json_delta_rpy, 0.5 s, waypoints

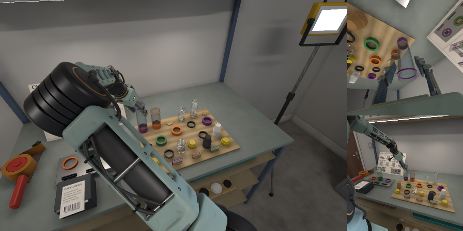R 675 31 159, 32 -34 -88, 72 70 -1, 63. Base. Camera -1 104 692, 71 -27 -65, -36 -93 0

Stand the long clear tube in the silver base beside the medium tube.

{"arm": {"position": {"x": 6.0, "y": -5.8, "z": -25.1}, "rotation": {"roll": 0.1, "pitch": -0.1, "yaw": 0.1}}, "base": {"forward": -0.1, "left": 0.0, "turn_left": 0.0}}
